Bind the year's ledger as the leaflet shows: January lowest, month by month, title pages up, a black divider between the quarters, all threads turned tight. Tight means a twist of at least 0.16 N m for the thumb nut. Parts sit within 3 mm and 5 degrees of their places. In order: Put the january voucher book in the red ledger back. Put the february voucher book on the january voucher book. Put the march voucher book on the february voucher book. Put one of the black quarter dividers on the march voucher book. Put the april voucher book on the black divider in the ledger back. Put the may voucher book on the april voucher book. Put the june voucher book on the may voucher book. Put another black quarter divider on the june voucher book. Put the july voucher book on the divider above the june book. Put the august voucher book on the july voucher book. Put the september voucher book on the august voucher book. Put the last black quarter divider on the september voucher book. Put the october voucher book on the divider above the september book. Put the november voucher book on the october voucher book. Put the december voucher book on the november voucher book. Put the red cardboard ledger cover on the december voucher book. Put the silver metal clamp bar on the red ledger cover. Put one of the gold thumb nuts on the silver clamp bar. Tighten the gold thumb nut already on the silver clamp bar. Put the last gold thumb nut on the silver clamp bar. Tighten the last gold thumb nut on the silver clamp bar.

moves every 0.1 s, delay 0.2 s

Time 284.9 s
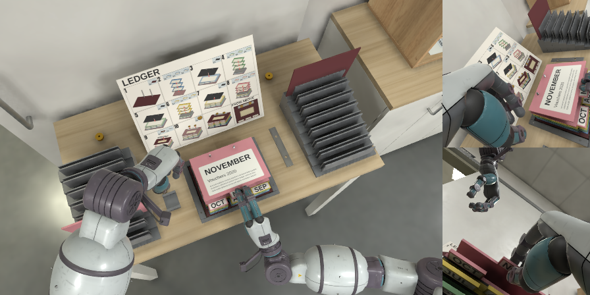C566 R512750326464500593493400498000t523548653i530568653m506567653e648766263 L462711324500600500463500407013t522459653i534425654m509426654e421710206

R499501500496500498500 L485502494501493500500
R500502500492500497500 L474503490502488500500
R499502500489499496500e507496501 L467503487503484500500
R500502500488499495500 L464504485503483500500
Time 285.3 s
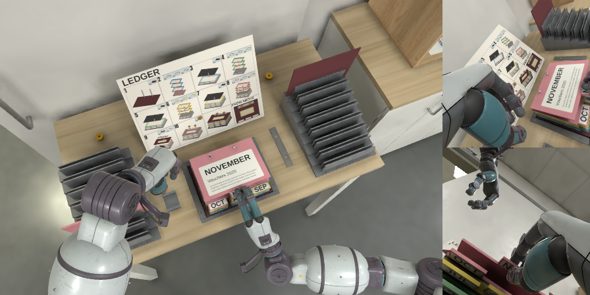C566 R512750326464505593491400502000t523548653i530568654m506567653e649766263 L458712323500600501469501405013t522459653i534425654m509426654e419711201

R500502500488500495500 L464504485503482500500
R500503500490500496500 L463505486503482500500
R500502499493500497500 L463505486503482500500
L461505485503482500500e488499472
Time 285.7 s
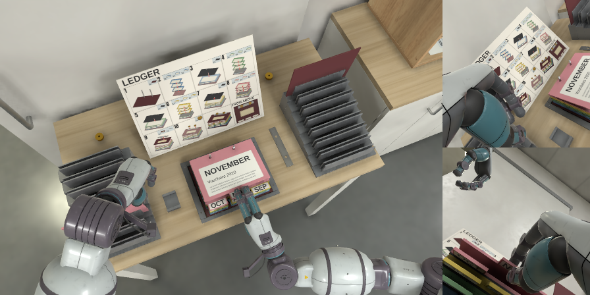C566 R512752326464521591485402517000t523548653i530568653m506566653e651765263 L445713317500600504491504401013t522459653i534425654m509426654e414712192

L461504484503482500500e488498471
R500500500 L459504484503483500500e490498473
L460504484503484501500
L467504487502487501500
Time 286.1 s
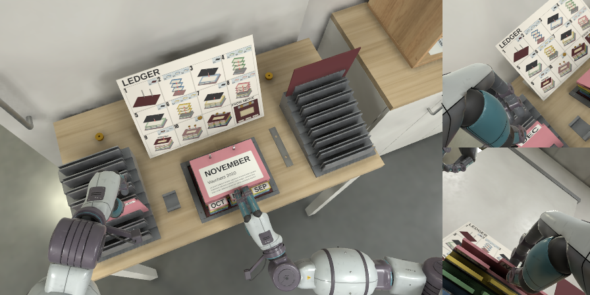C566 R512753325464527589483404522000t523548654i530567653m506566653e651765263 L427715310498600509520509402013t522459653i534425654m509426654e409713178

L477503491502491500500
L489502496501495500500
L496501499
hold
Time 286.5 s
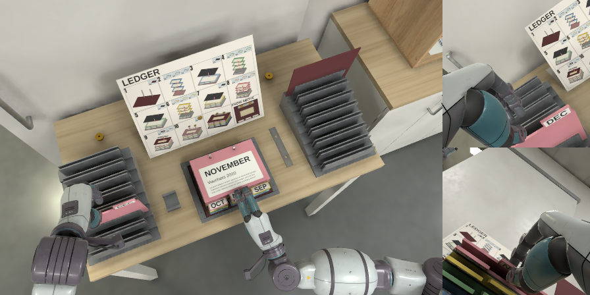C566 R512753325464527589483404522000t523548654i530567653m506566652e651765263 L415716305497599512536512407013t522459653i534425654m509426654e407713171

hold
Rt499504499i500496499m499500500 L501509499500500501500
Rt500501500i500499500m500499500 L501518499
R500500499t500501500i500501500m501500500 L501525498501500501500
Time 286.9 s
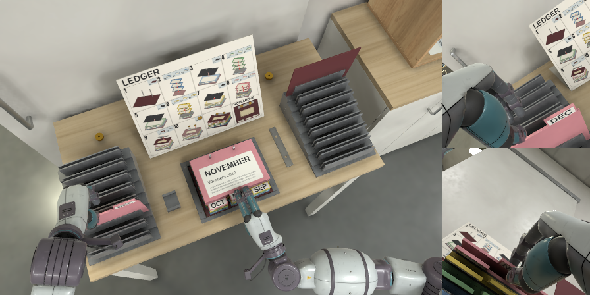C566 R512753326464527589483404522000t523548654i530567653m506566653e651765263 L414717305496599512536512408013t522459653i534425654m509426654e407713171

R501500496t500501499m501500500 L501525498
R504500489t500501499i500501500m500501500 L501522499
R507499482i500501500m499501500e508501496 L501517500
R509499479t500499500i500503500m499503500e509501496 L501513500
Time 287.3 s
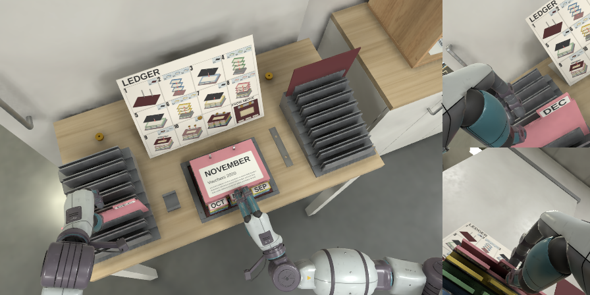C566 R512753325464527589483404522003t522544654i530569653m507567653e652765262 L415727305494599512536514408013t522459653i534425654m509426654e407717167

R508499481t500497500i499504500m499504500e508501495 L500512499e499501496
R505501489t500495499i501504500m501504500 L500508500
Rt499497500i502503501m502504501
R500501500t499499500i503501501
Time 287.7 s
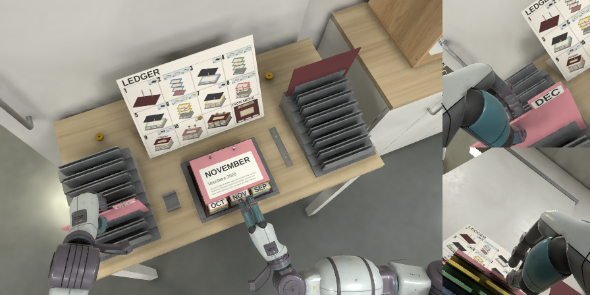C566 R515752316464527589483404522008t522543654i530572653m506570653e655766260 L415732305494599512536514408013t522459653i534425654m509426654e407718166

Rt499500500i502501501m502503501
Lt501491500i496511498m497509498
Lt501488499
Li497511497
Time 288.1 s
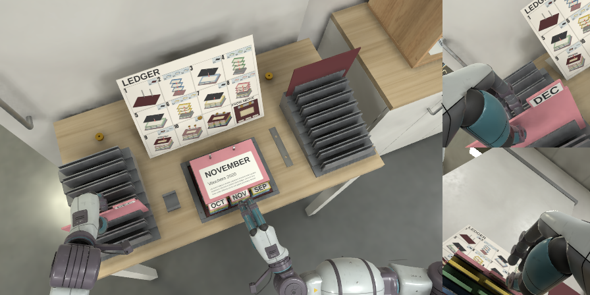C566 R515753316464527589483404522013t522541654i533574655m508574654e655766260 L415732305494599513536514408013t522459653i533425654m509426654e407718166

Lt501492498i499511496m500505498
Lt501487496i499515494m501507497
Lt502482493i499516493m501509496
Lt503478491i499518492m501511495
Lt503475489m501512494
Lt504471487m500513493
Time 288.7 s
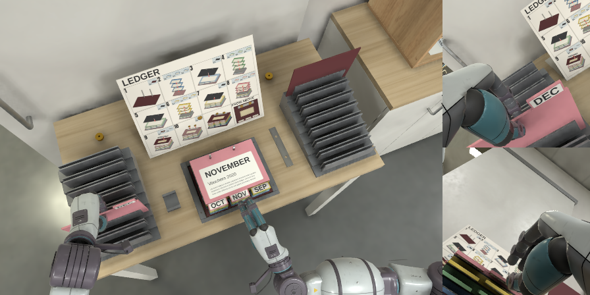C566 R515753316464527589483404522013t522541653i533574655m509575654e655766260 L415732305495599513536514408000t522453653i529433653m506433653e407718166

hold
hold
R503494502496501499500 L499488499
R507486504492501498500 L500476499
R513476506487502497500 L504459500
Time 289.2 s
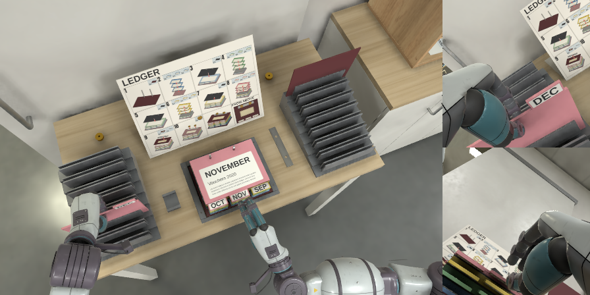C566 R515753316464527589483404522013t522541653i533574655m509575654e655766260 L415732305495599513536514408000t521453653i529433653m504433653e407718166

R517472507484503496500e508481514 L511454503
R518469509482503495500i501500500e507476519 L527462510
R518469510481503495500e504475520 L543479517
R518469510480503494500e502475521 L552492521
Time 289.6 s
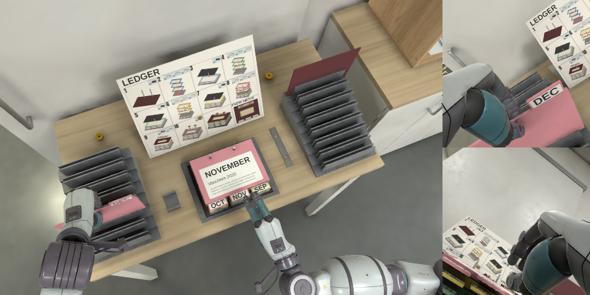C566 R521744319469546583479411541013t522541653i533574655m509575654e658758266 L418716306495599513536514408000t522453653i528433653m504435653e408713173

R518468511481502494500e500472522 L553494521
R517469511481501494500e500469522 L553494520
R517471513481500494500e501467521 L554494520
R517472515482498493500e504465520 L554493520
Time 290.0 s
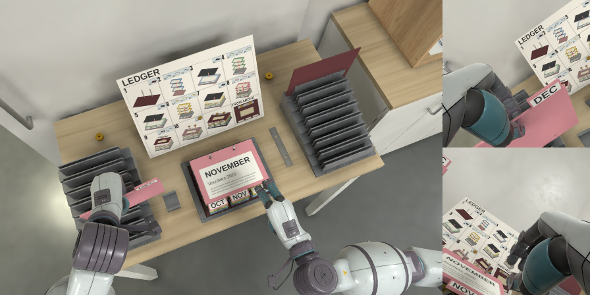C566 R528732323476569569474427564013t521541653i534574655m509575654e659747274 L438712314495599512536514408000t522453653i528433653m504435652e413714189

R517475518483496492500e506465518 L554495519501500501500
R515478520484493491500e509465515 L554496515505501502500e518502529
R513481522485490491500 L552499509509501503500e514507518
R511484522486488492500 L542503500514501505500e507514503
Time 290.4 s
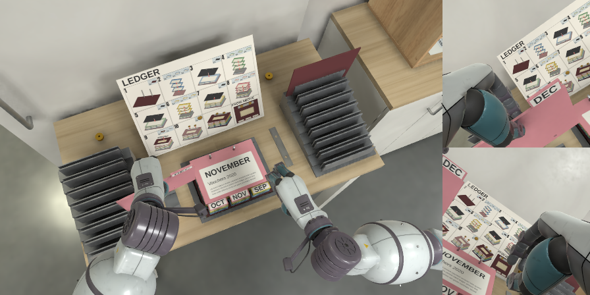C566 R536722328482586549465448578013t521541653i534574655m509575654e662733281 L461710322494599514536515408000t522453653i528433653m504435652e422714204

R509487522488486493500 L532506493517501506500e502520492
R507491523490484493500 L525509489518501506500e498522485
R506493524491484494500 L522509488518501506500e499522484
R506495525491484494500 L522511489518501507500e500523484
